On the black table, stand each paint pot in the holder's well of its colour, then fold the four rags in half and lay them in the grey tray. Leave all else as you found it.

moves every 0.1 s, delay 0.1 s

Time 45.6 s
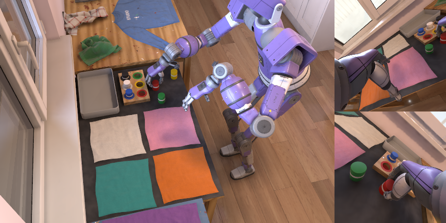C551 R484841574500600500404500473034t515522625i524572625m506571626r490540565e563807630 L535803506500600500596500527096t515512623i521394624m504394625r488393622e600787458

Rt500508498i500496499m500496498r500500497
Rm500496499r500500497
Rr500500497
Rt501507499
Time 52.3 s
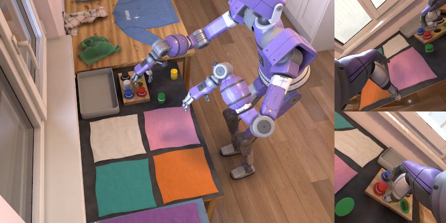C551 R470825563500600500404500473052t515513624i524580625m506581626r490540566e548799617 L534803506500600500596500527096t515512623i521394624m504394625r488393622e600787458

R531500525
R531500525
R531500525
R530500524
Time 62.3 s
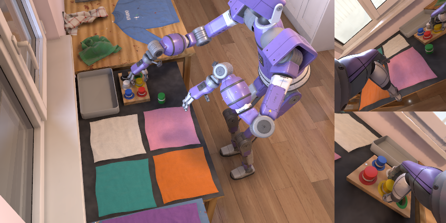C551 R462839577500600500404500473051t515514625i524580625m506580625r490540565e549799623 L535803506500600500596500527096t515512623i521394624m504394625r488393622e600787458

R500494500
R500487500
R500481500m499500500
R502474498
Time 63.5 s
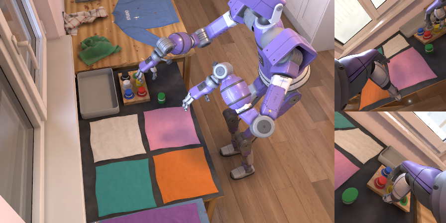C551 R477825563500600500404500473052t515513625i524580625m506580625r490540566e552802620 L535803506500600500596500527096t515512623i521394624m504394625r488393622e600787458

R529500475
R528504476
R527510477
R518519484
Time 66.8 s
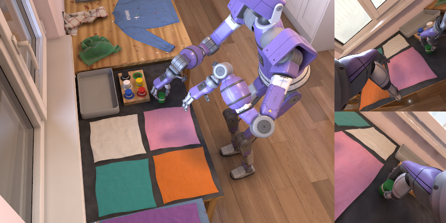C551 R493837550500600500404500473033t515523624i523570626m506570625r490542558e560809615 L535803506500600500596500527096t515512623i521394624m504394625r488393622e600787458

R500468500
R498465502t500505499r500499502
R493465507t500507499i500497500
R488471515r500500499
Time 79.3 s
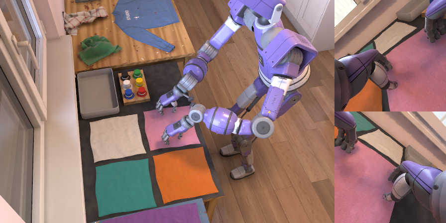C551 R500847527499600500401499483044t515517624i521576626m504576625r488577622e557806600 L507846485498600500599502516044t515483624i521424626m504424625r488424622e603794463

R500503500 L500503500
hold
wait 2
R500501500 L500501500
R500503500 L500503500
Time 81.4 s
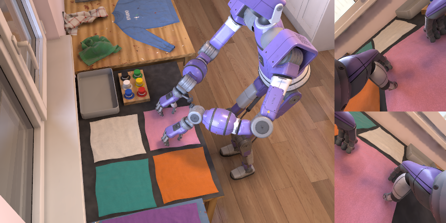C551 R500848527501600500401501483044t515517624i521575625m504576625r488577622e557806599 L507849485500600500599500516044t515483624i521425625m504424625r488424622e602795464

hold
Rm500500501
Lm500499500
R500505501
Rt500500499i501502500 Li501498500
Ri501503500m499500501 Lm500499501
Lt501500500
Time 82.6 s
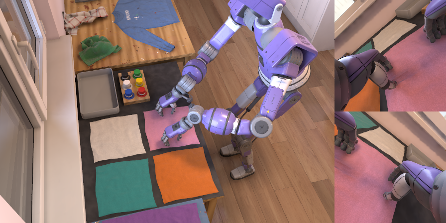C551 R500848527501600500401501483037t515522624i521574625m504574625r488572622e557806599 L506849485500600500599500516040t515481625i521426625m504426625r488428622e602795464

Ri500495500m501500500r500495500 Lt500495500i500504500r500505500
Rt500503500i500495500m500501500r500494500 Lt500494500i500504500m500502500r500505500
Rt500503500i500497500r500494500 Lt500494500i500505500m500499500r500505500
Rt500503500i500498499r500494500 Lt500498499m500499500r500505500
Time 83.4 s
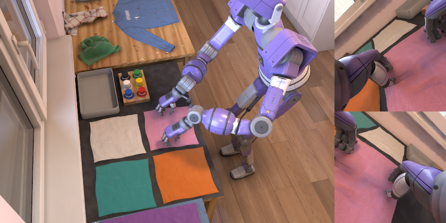C551 R500848527501600500401501483031t515528624i521574626m504574625r488557622e557806599 L506849485501600500599499517009t517458620i521435624m504433623r488434622e601795464

Rt500504500r500494500 Lt498514505i500495502m500497502r500501500
R500500500500500500500r500494500 L500500500500500500500t498522508m500499503r500505500
Rt500504500r500494499 Lm500500502r500505500
Rt500504500 Lm500503501r500505500
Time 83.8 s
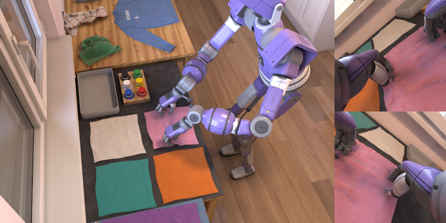C551 R500848527501600500401501483028t516532624i520574625m504575625r488550622e557806599 L507849485501600500599499517016t515467623i521436625m504436625r488437622e601795464

Rt499504500i501500500 Lm500504501r500505500
Rt499504500r500499500 Lm500504501r500505500
Rt500504500 Lm500505500r500505500
R500502500t500504500 L501503500m500506500r500506500
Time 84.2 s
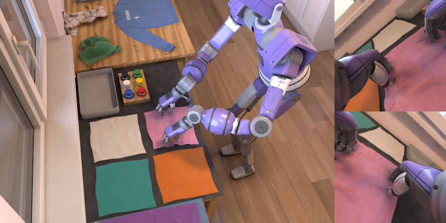C551 R500848527501600500401501483022t515537624i521574625m504574625r488547621e557806599 L506848485501600500599499517022t515472624i521431626m504439626r488444622e601795464

R500503500t500504500 L501504500t500497500i500503499m500502499r500501500
R500504500t500504500 Lt502480494i500513497m501507497r500497500
Rt500505500 Lt500497500i500505500m500502499r500504500
Rt501508499i500498500m500499500r499505501 Lt499500501i500502501m500500501
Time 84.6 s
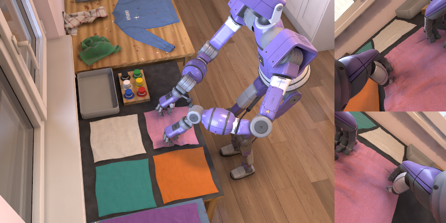C551 R500848526501600500401501483020t514539625i521574625m504574625r488547621e557806599 L506849485501600500599499517006t516461622i521438624m504443625r488444622e601795464

R499503501t503522491i499488498m500494499r500521500 Lt499504503i500501501m500498501
Rt505536480i499479495m501488497 Lt500499501i500503500r500505499
Rt506538474i499477492m501487495r501513500 L500504499t500496500i500504500
Rt505525482m500489496r500503500 Lt500495500i500504500
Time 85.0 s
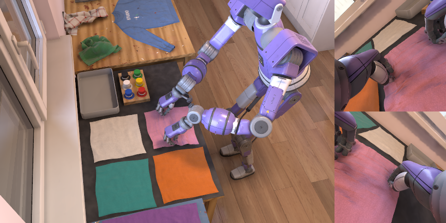C551 R500849527501600500401501483000t515559617i521565624m504566623r487566622e557806599 L506849485501600500599499517009t515465624i521440625m504442625r487452622e601795464

Rt500482508i500503502m500504503r500499500 Lt500494500i500504500
R500502500t500485508i500500502m500500503r500494500 L502503500t500495500i500505500
Ri500499501m500499502 Lt500494500i500500499
Rt500497502i500497500m500496500r500495500 Lt500493499i500500499
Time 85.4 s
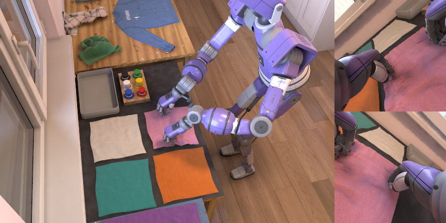C551 R500848527500600500401500483002t515547624i521564625m504565625r487562622e557806599 L506848485500600500599500517004t515460625i521441626m504441625r487453621e601795464

Ri500496500m500495500r500494500 Lt500494499
Rr500494500 Lt501488495i500507498m500503498r500494500
Ri500495500m500496500r500494500 L500503499t503473487i499516494m500508496
Ri500499500m500495500r500494500 Lt505464476i499523489m500512494
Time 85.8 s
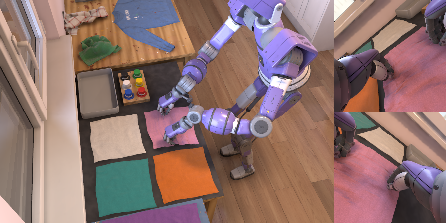C551 R499848527500600500401500483000t515547624i521562626m504560625r487556622e557806599 L506849485501600500599499517000t516452623i521442625m504442624r487450621e601795464

Rr500494500 Lt506466477i499524489m501510496
R502504500m500495500r500494500
Rm500495500r500495499 Lt507471480i499524488
Rt500497501m500495500 Lt507470480
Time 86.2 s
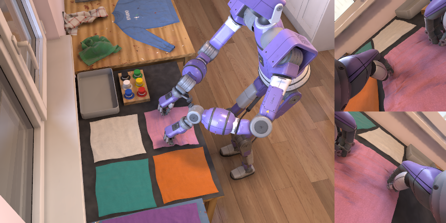C551 R499848527500600500401500483000t515547624i521563626m504556626r487549622e557806599 L506849485501600500599499516000t514447620i520442625m505445623r487447621e601795464

R502503500t501507498i500495499m500497499r500505500 L501502499
R502502500t503525489i500486495m500493496r500505500 L501500500t506471480i497523489
R502501500t505539478i499478490m501489493 L501498501
R501498500t506539474i499477489m501488493 L501496500
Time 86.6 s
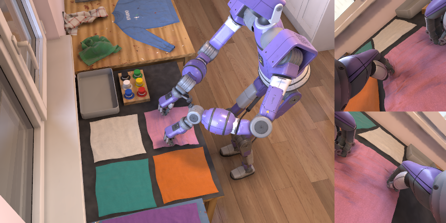C551 R499848527501600500401501483000t515554622i521560625m504552624r487552621e557806599 L507849485501600500599499517000t515446620i522443625m505445624r487447621e601795464

R501495500t506536476 L500494500
R500492500i500475489m501490495 L500493500i498524488
R500492500 L500493500
R500493500 L500493500
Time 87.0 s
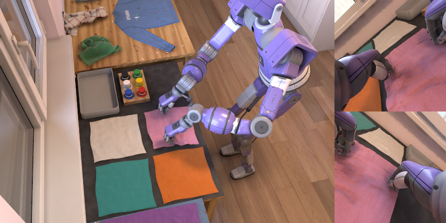C551 R500846527501600500401501483000t515556621i520562625m504552623r487552621e557806599 L507846485501600500599499517000t515446620i522443625m505445624r487447621e601794464

R500493500t505528478i499476489m500491495 L500493500t505476484i498520491m499507497
R500493500t503519485i498481493m500493497 L500493500t503484489i499515494m499505498
R500494500t503511490i501485495m500496498 L500494500t502491494i501511497m499502500
R500496500t502503495i504490497m501499500 L499496500t502499498i502506499m500499501
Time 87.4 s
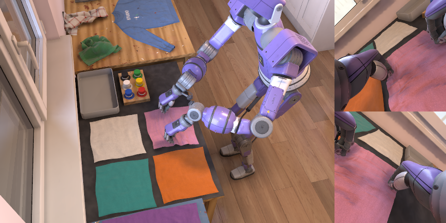C551 R500843527501600500401501483000t515555620i521561625m503550623r487552621e556805599 L507843485501600500599499517000t514447620i523445625m503446624r487447621e601793463

R500497500t500495500i501497500m500501501 L499498500t500508502i499499501m500497502
Rt499491502i500501501m500503502 L500499500t500508502i499498501
Lt500506501
Rt498487503i500500501m500502502r500499500 Lt500500499i500501499m500500499
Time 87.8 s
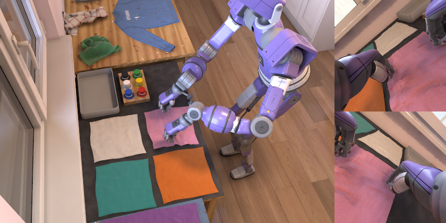C551 R500842527501600500401501483000t515548620i522561626m503552624r487552621e556805599 L507842485501600500599499517000t514455621i522443626m503443626r487447621e601793463

Rt498491502i500495500m500499501 L500500500t500508502i500501500m500501500
Rt499494502i500493500 Lt500506502i500505500m501505500r500502500
Rt500491501i500502499m500509500r500509500 Lt500514502i499494500m501495500r500491500
Rt501486501i499511500m501514500r500515500 Lt501515501i499487500m500488500r500485500
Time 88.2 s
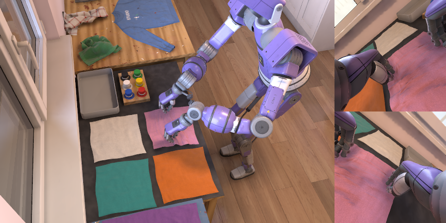C551 R500842527501600500401501483000t514539623i522556627m503551625r487551621e556805599 L507842485501600500599499517000t514460623i522445627m504445625r487448621e601793463

Rt501483501i499518500m501514499r500518500 Lt501518501i499482500m500482500r500480500
Rt501483501i499517500m500518500r500518500 Lt501518501i500482500m500483501r500481500
Rt500483500i500517499m500518500r500518500 Lt500518500i500483499m500483500r500486501
Rt500483500i500516499m500520500r500518500 Lt500517501i500483499m500483500r500484500
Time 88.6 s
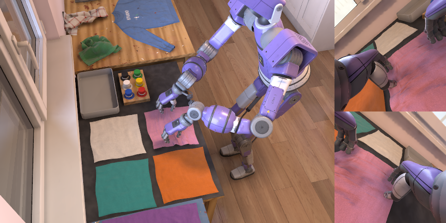C551 R500842527501600500401501483039t515519624i521575626m504572625r487574621e556805599 L507842485501600500599499517042t515482624i521424626m504425626r487424621e601793463

Rt500483500i500516499m500519500r500518500 Lt500517500i499483499m500483499r500482500
Rt500482500i500516500m500518500r500518500 Lt500517500i500483500m500483500r500481500
Rt501483499i500513500m500517500r500517500 Lt500517499i500484499m500483500r500483500
Rt501488499i500509500m500512500 Lr500488500
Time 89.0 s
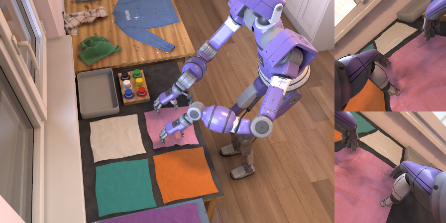C551 R500842527501600500401501483091t515494624i521599626m504600626r487601622e556805599 L507842485501600500599499517093t515507624i521398625m504400626r487399622e601793463

Ri500507499r500506500
hold
hold
Ri500501500
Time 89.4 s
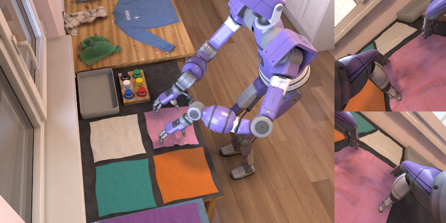C551 R500842527501600500401501483096t516488623i521605624m504606625r487607622e556805599 L507842485501600500599499517096t515512623i521395624m504394626r487393622e601793463

hold
hold
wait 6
L501501500
hold
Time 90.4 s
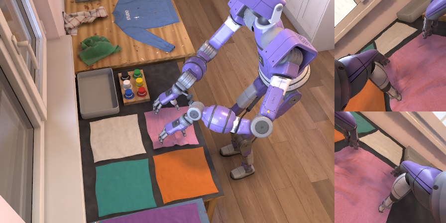C551 R500842527501600500401501483096t516488623i521606624m504606625r487607622e556805599 L507842485501600500599499517096t515512623i521395624m504394626r487393622e601793463

hold
R500501500
L501501500
hold
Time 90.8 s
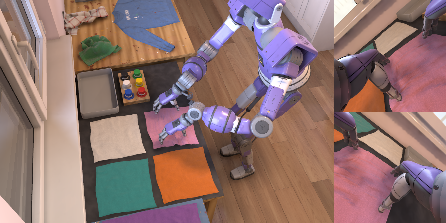C551 R500843527501600500401501483096t516488623i521606624m504606625r487607622e556805599 L507843485501600500599499517096t515512623i521395624m504394626r487393622e601793463

R501500500
L501500500
L501501500
R500501501 L501501500
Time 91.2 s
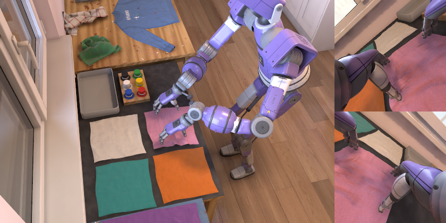C551 R500843527501600500401501483096t516488623i521606624m504606625r487607622e556805599 L507843485501600500599499517096t515512623i521395624m504394626r487393622e602793463

hold
R500501500
L501501500
L501501500500499500500
R501500500 L501501500
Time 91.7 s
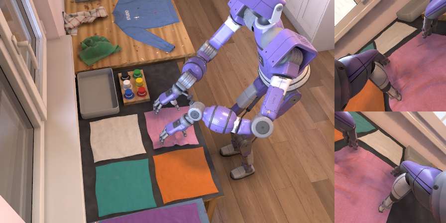C551 R500843527501600500401501483096t516488623i521606624m504606625r487607622e556805599 L507843485501600500599499517096t515512623i521395624m504394626r487393622e602793463

hold
L501501500
R500501501500499501500
L501501500
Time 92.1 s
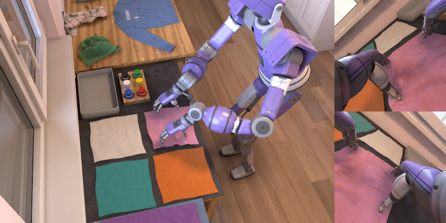C551 R500843527501600500401501483096t516488623i521606624m504606625r487607622e556806599 L508843485501600500598499517096t515512623i521395624m504394626r487393622e602794463

hold
L501500500
L501500500500500501500
R501501500 L501501500
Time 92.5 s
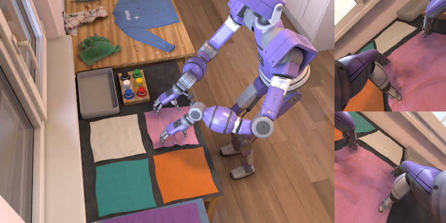C551 R500843527500600500402500482096t516488623i521606624m504606625r487607622e556806600 L508844485501600500598499517096t515512623i521395624m504394626r487393622e603794463

L501501500
hold
hold
L501501500
hold
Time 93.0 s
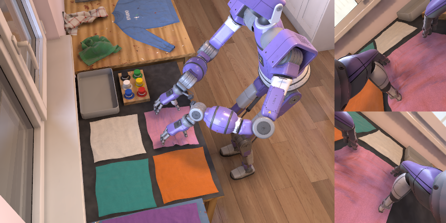C551 R501843527500600500402500482096t516488623i521606624m504606625r487607622e556806600 L508844485500600500598500517096t515512623i521395624m504394626r487393622e603794462

R500501500
hold
L501500500
hold
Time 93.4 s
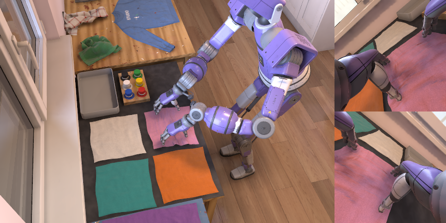C551 R500844527500600500402500482096t516488623i521606624m504606625r487607622e557806600 L509844485500600500598500517096t515512623i521395624m504394626r487393622e604794462

R501500500 L500501500
R501501500 L500502500
R500503500 L500503500
R500504500 L500504500
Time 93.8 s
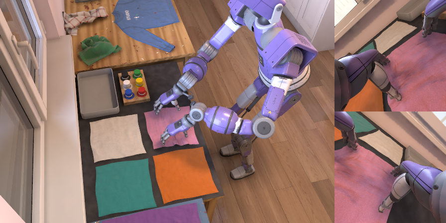C551 R501844527500600500402500482096t516488623i521606624m504606625r487607622e557806600 L509845485500600500598500517096t515512623i521395624m504394626r487393622e604794462

R500505500 L500505500
R500505500 L500505500
R500506500 L500505500
R500505500 L500506500
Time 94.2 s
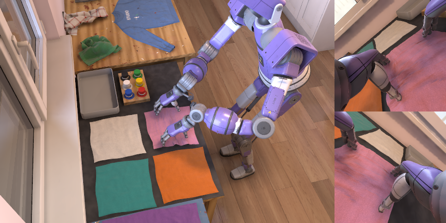C551 R501846527500600500402500482096t516488623i521606624m504606625r487607622e557806600 L509846485500600500598500517096t515512623i521395624m504394626r487393622e604795463

R500505500 L500505500
R500503500 L500503500
R500502500 L500502500
R500501500
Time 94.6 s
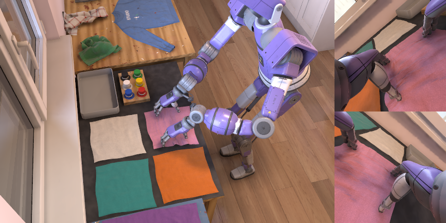C551 R501848527500600500402500482096t516488623i521606624m504606625r487607622e558807600 L509848485500600500598500517096t515512623i521395624m504394626r487393622e604795463

hold
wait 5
R500501500 L500501500
R500503500 L500503500
R500504500 L500504500
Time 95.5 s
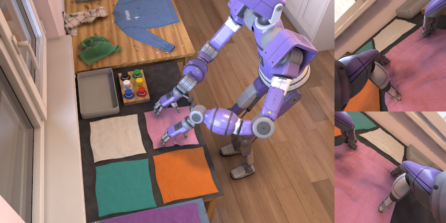C551 R501848527500600500402500482096t516488623i521606624m504606625r487607622e558807600 L509849485500600500598500517096t515512623i521395624m504394626r487393622e604795464

R500504500 L500505501
R500505500 Lm501499500
hold
L501504500
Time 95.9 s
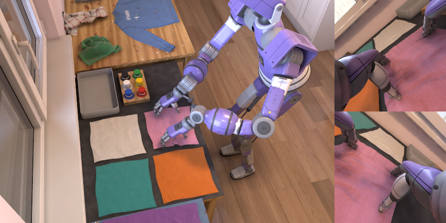C551 R501849527499600500402499482096t516488623i521606624m504606625r487607622e558807600 L509849485499600500598501518096t515512623i521395624m503395625r487393622e604796464

Rm501501500 Lm502498500
L500504500
hold
Rt499500500
Rm501501501
hold
Lm501498501
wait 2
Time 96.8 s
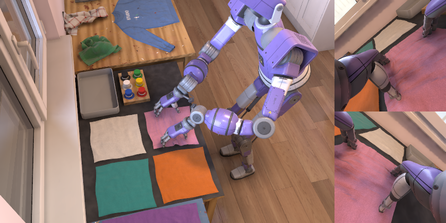C551 R501849527498600500402498483096t515488623i521606624m504606625r487607622e558807600 L509849485499600500598501518096t515512623i521395624m504394625r487393622e604796464

Rm501502501
hold
hold
Rm502502500
hold
Rm502502499 Lm502497500
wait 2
Rm501502500
hold
Rt501500500
R500504500500499499500 L500504501500500499500
R500504500500499500500 L500504501500500500500
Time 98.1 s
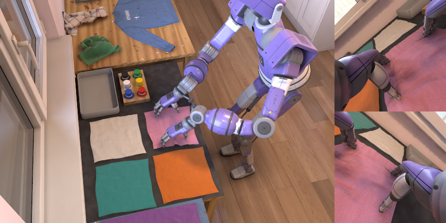C551 R501849527499600500402499483096t515488623i521606624m504606625r487607622e558807600 L509849485499600499598502518096t515512623i521395624m504394626r487393622e604796464

R500504500500500500500m501503501
L500504500
Lt501500501
Lm500498499
Lt502500500
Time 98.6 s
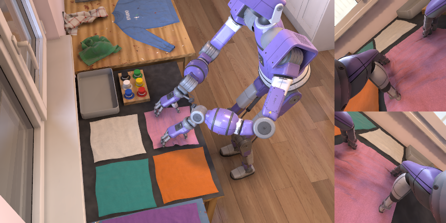C551 R501849527498600500402498483096t515488623i521606624m504606626r487607622e558807600 L509849485498600499598502518096t514512623i521395624m505393626r487393622e605796464

Rm501503499
Lm499499500
L500504500
Lm499500500
Lt502499500
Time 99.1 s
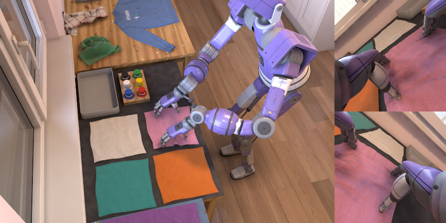C551 R501849527498600500402498483096t515488623i521606624m504606625r487607622e558807600 L509849485498600499598502518096t514512622i521395624m505392625r487393622e605796464

Lt503498500m499500500
Lt503496501
Rt501500500 Lm499501501
Rm500503500
Lm499502501
Rt501501500
hold
Rt501502500 Lm499502501
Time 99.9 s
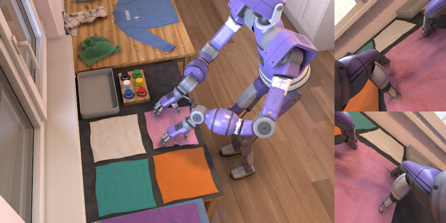C551 R501849527498600500402498483096t515488623i521606624m504607625r487607622e558807600 L509849485498600499598502517096t515512622i521395624m504392625r487393622e605796464

hold
Rt502503501 Lm499503501
Rt502503501m501502500
Rt502504501
hold
Lm499504501
hold
Lm499504500
Rm501501500
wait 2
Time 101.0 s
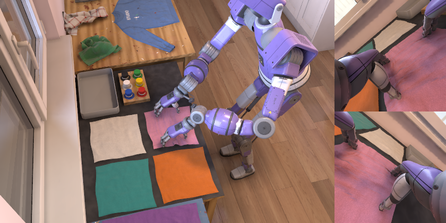C551 R501849527498600500402498483096t516491623i521606624m504607625r487607622e558807600 L509849485498600499598502517096t516511623i521395624m504393625r487393622e605796464

Lm500504501
Rm500501500
Rt500503501 Lt501496502i500502501m500505501r500501500
Rt499512502i500494501m500494500r500494500 Lt500487502i500509501m500508500r500507500
R499503500t499517501i500489501m500488500r500488500 Lt499482502i500514501m500513500r500512500
Ri500488500m500487500r500489500 Lt499489501i500512500m500513500r500511499
Rt500501501i500488500m500487501r500489500 Lt500500501i500511500m500513501r500510499
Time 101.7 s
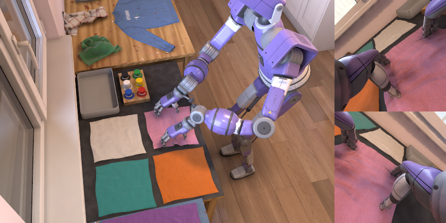C551 R501849527498600500402498482092t515494624i521599625m504603625r487600622e558807600 L509849485498600500598502518091t515507624i521403626m504398625r487400622e605796464

Ri500488500m500487500r500489500 Li500512500m500513501r500511500
Ri500487500m500488500r500489500 L500505500500500499500i500512500m500513500r500513500
Ri500495500m500488500r500489500 L502505500t500501500i500504500m500512500r500511500
R502505501i500495500m500489500r500495500 Lm501500500r500504500
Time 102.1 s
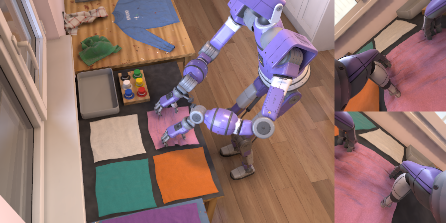C551 R500849527498600500402498482074t515496625i521583625m504589625r487585622e558807600 L508849485498600500598502518078t515507625i521419626m504410625r487415622e604796464

Rt500510501i500495500m500498500r500497500 Lt501481503i500510499m500503500r500501500
R502504501t501529500i499485498m500494499r500498500 Lt501462501i499520497m500508499
R502504501500500499500t502547495i499477495m500489498r500497500 Lt502450496i499526494m500513498
Rt503549492i499478494m500487498r500497500 L500505499t503453493i499518495m500513498r500503500
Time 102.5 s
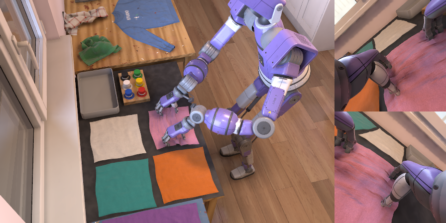C551 R501848527499600500402499482056t514504626i520570624m504581625r487579622e558807600 L509849485500600500598500518056t514496627i521434624m504417625r487420621e604796464

Rt504541489i500484495m500488498r500494500 L497505498500500500500t504459490i500511496m500509498r500505500
R496504500501500500500t503525487i500482495m501481497r500489500 L497504498t505461481i500515496m500519497r500509500
Rt501509495i500487498m500485499r500485500 Lt503483490i500516497m500519498r500512500
Rt500502499i499491499m500492500r500483499 Lt501494496i499513499m500511500r500515500
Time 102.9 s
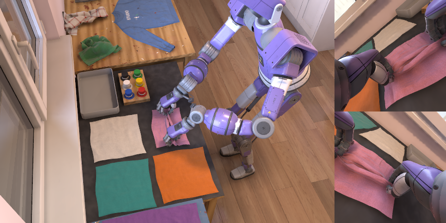C551 R500849527500600500402500482003t516540620i521554622m504562622r487570622e558807600 L509849485500600500598500518004t516460621i521446621m504436622r487427622e604796464

R501503501t500497502i499494500m500497501r500486499 L501504500t500500499i497510499m500504501r500517500
R501504501t500495502i500495500m500497501r500490500 L501505500t500505502i496507500m500501502r500516500
Rt500495502i500496501r500494500 Lt501506503r500511500
R501505501t500495502r500495500 Lt501505503m500502502r500507500
